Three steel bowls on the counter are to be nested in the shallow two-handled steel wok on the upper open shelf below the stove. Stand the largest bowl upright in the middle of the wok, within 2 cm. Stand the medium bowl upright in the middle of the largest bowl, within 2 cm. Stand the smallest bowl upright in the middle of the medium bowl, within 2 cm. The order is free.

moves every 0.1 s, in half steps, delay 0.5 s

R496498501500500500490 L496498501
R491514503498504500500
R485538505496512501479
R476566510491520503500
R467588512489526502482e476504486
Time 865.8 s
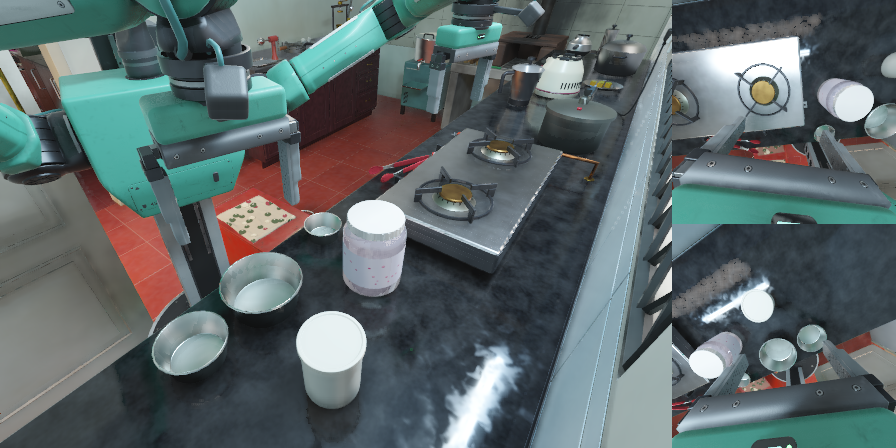C538 R476557324499600500417499444110e384516335 L557556411500600499417500444110e538528499

R463600516487528502500e478502488
R461604515487530504482e488506490
R462606518489530506500e499510492
R463604516489530506482e507512495
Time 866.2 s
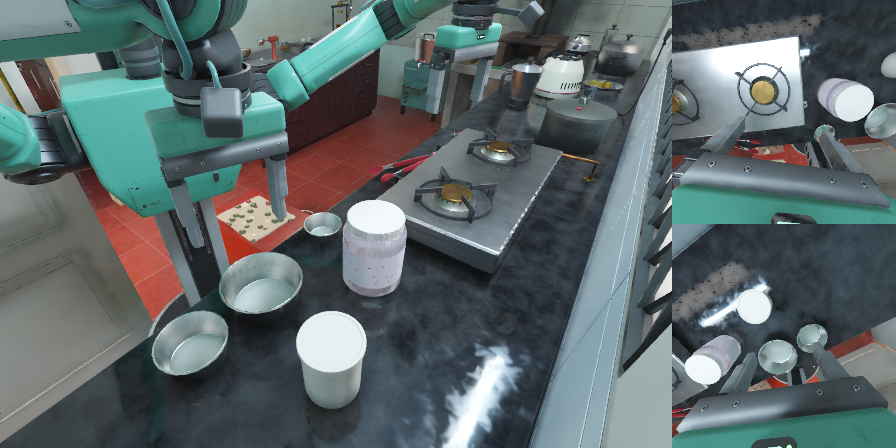C538 R474562325498600498414497448082e383516334 L557556412500600499417499443110e538528499

R462604518489528506500e513512496
R460604517489528506500e521514498
R465592516491526506500e525516498
R471574513493522507500e527518499
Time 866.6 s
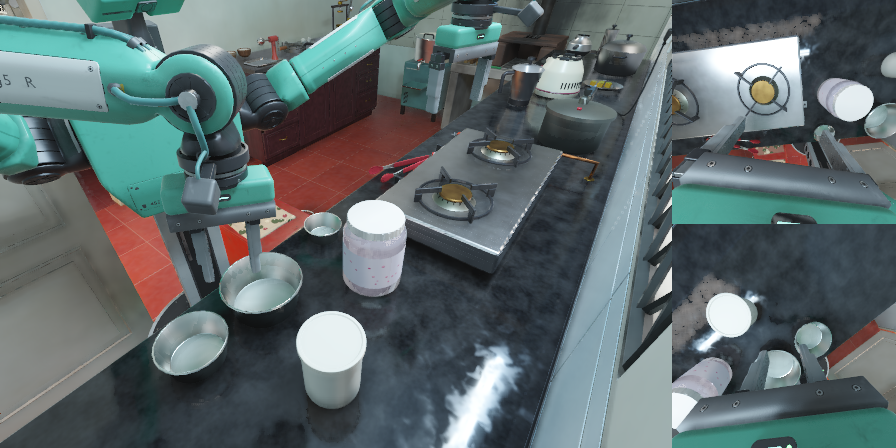C538 R467583328494599489406491468045e378517331 L557556412500600499417499444110e538528499

R480546509495514503500e518514499
R489520504e510506500
R496502501500500500500
hold
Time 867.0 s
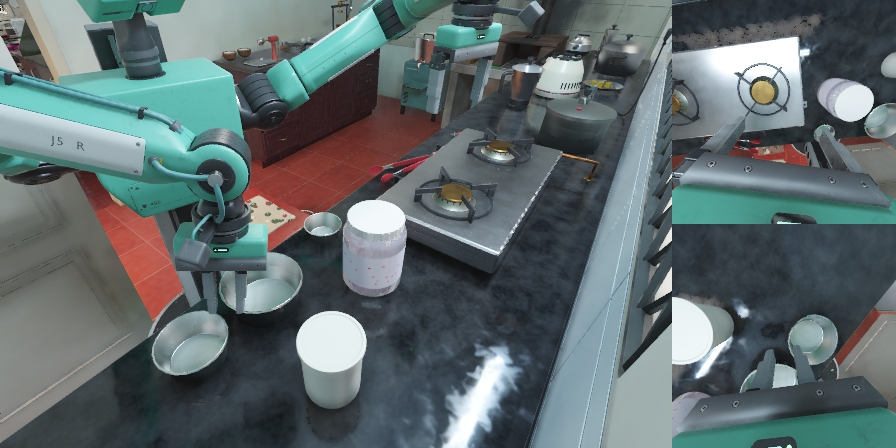C538 R459605331486598483402485489027e380518331 L557556411500600499417499444110e538528499

R498498500500500500497
R494510499
R490530500
R488544500
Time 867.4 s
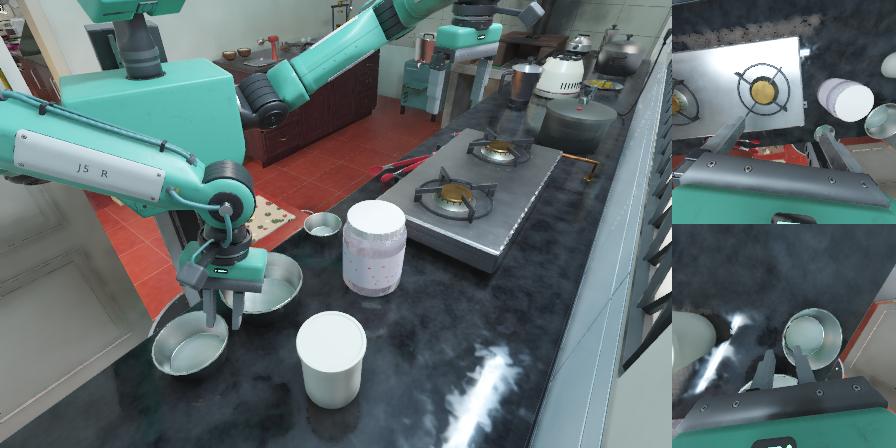C538 R456614333483597482402482498027e383520331 L557556411500600499417499444110e538528499

R486548500
R486544500
R488538500
R492526501e504526487
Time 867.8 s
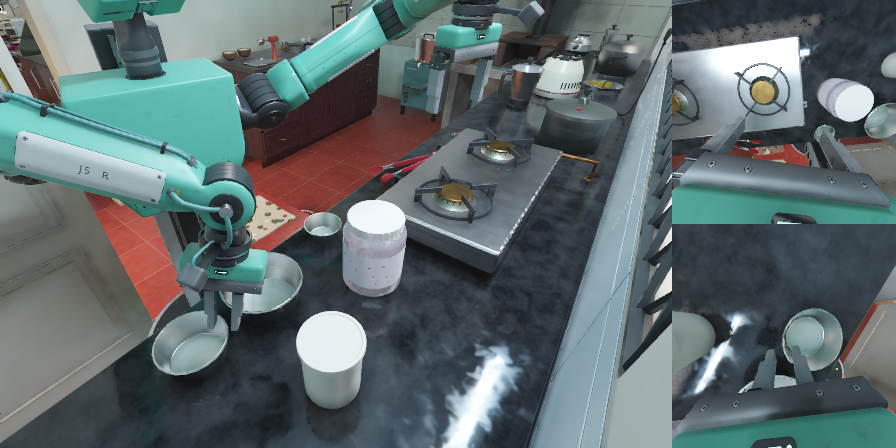C538 R456615333482597482402482498024e383521330 L557556412500600499417499444110e538528499

hold
R498502500
R498498500500500500476
hold
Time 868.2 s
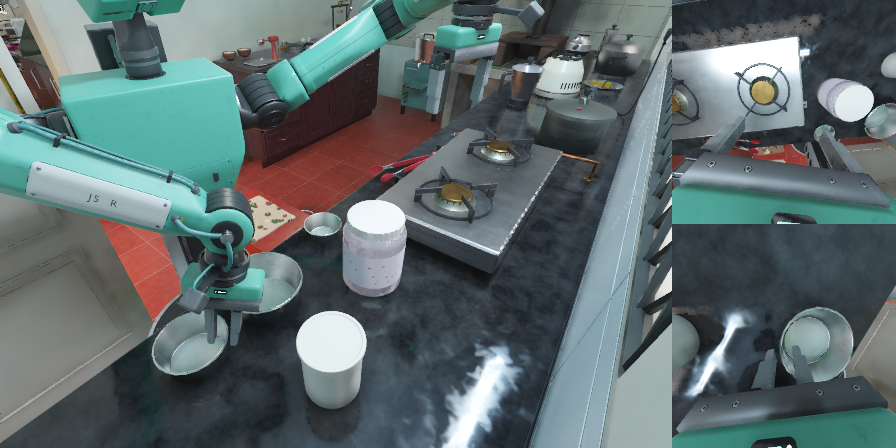C538 R454625333482597482402482498024e384525328 L557556411500600499417499444110e538528499

hold
hold
hold
hold
hold
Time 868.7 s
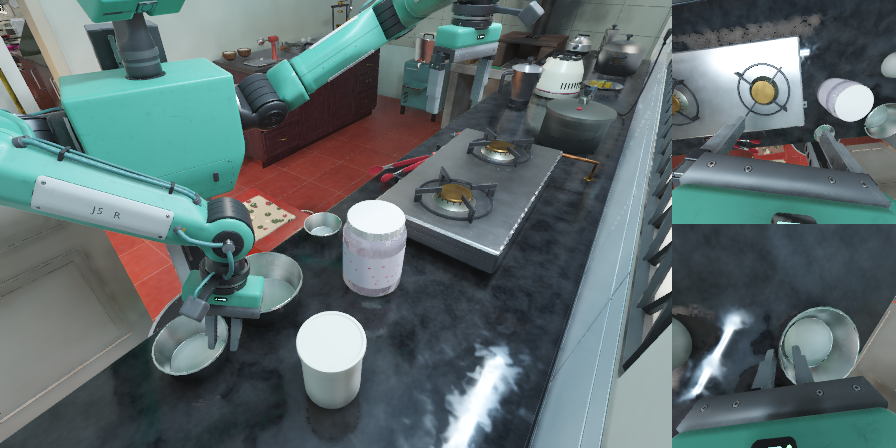C538 R453628332482597482402482497024e384528326 L557556412500600499417499444110e538528499

hold
hold
hold
hold
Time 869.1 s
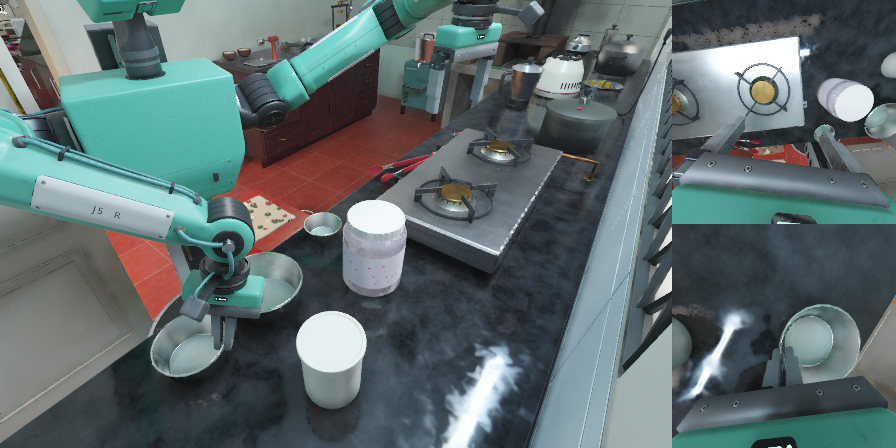C538 R453628332482597482402482498006e384528326 L557556412500600499417499444110e538528499

R496498501
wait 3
R496494501 L498492502
R498482500e502488498 L498482502e501484496
R498468500e502472498 L496466499e501466496
R498454502e502460498 L496452501e501454494
R496444501e500456500 L496444501e499452492
R498444502e498456500 L496444501e499454492
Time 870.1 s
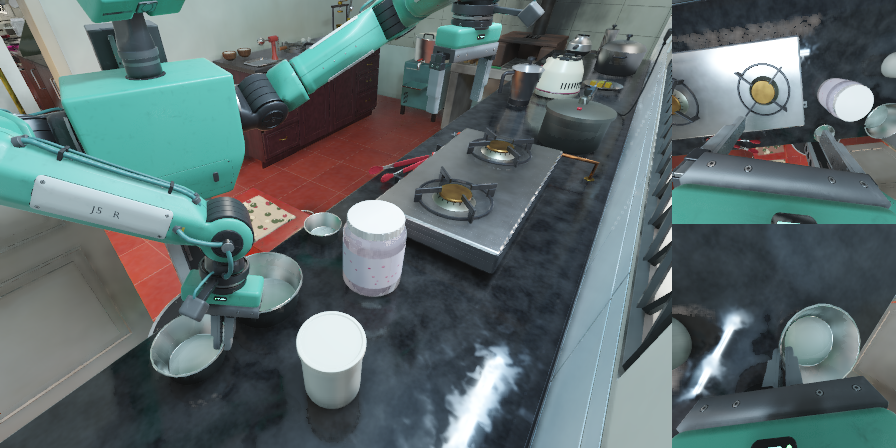C538 R453628333482597482402482497005e384528326 L557556412500600499417499444110e538528499

R498452500e502460500 L496450499e501456494
R496458499e504462499 L498458500e501458496
R498458500e504460499 L498460500e501458496
R498458502e504460499 L496458501e501458496
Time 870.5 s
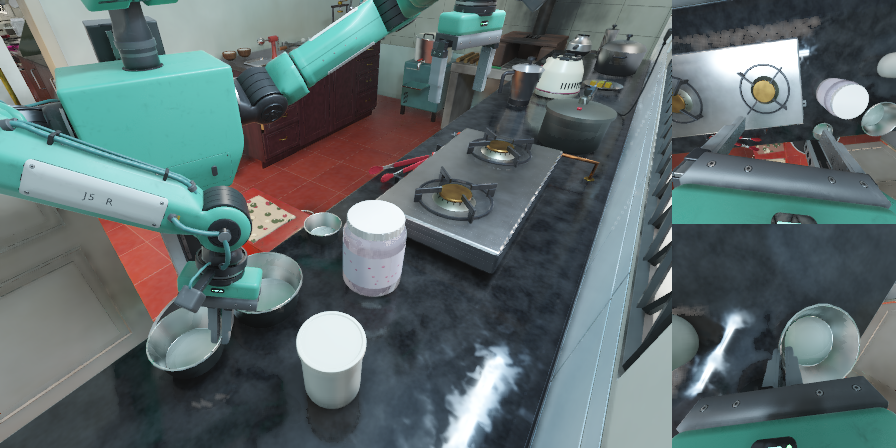C538 R453622333483597482402482497005e384522326 L557550411500600499417499444110e538522499

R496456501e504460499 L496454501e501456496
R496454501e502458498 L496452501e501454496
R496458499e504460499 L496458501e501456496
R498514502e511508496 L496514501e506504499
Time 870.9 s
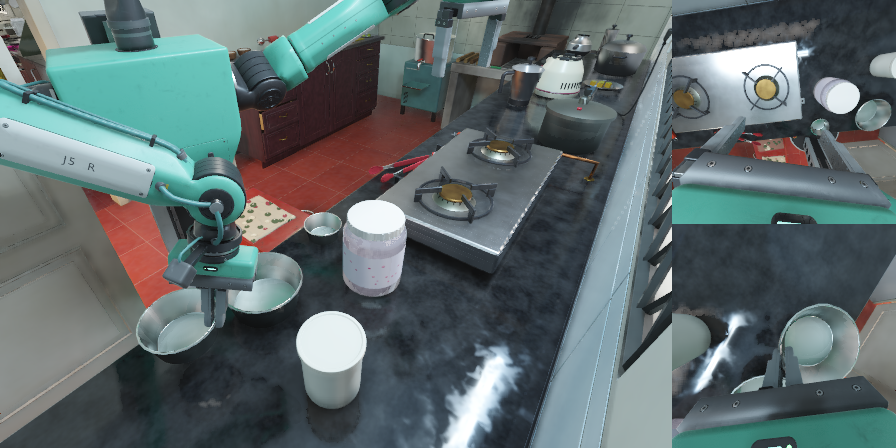C538 R453612332482597482402482497005e383513326 L557539411500600499417499444110e538513498

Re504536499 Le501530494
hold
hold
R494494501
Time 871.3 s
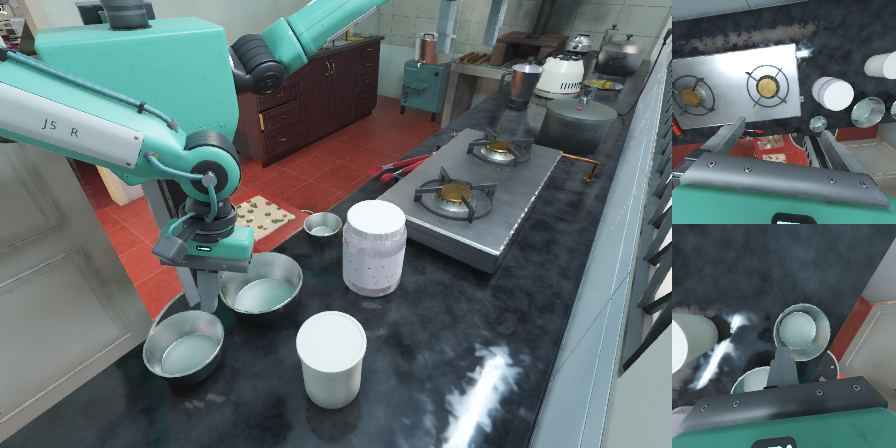C538 R453603333482597482402482497000e383503326 L557530412500600499417499444110e538504499

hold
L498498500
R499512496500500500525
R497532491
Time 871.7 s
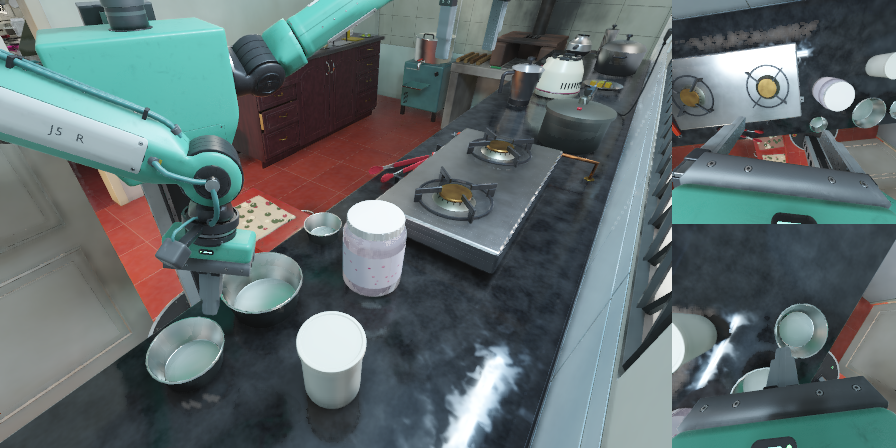C538 R454605333482597482402481497000e384506326 L557533411500600500417499444110e538506499

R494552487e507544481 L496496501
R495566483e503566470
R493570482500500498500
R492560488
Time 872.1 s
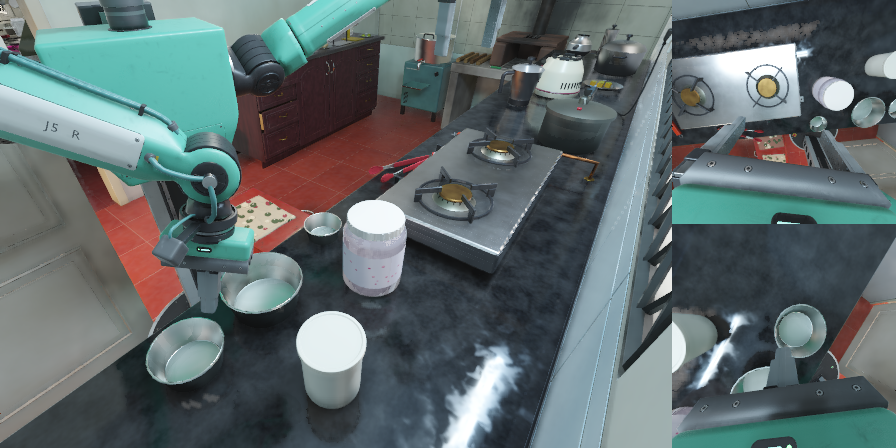C538 R453604333482597482402482497000e384505326 L557532412500600499417499444110e538505499

R492548497
R492542501e501548482
R492530501e495548481
R492514499
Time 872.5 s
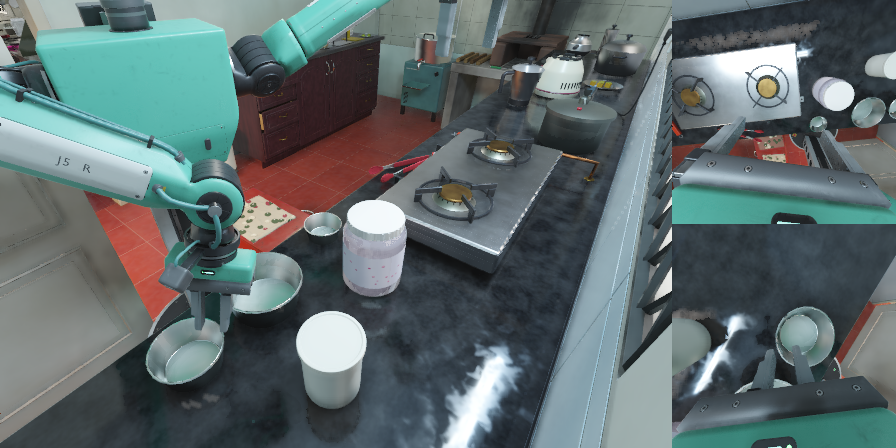C538 R453614330482597482402482498025e384513323 L557532412500600499417499444110e538505499

R496502499
hold
R498498502500500500475
hold
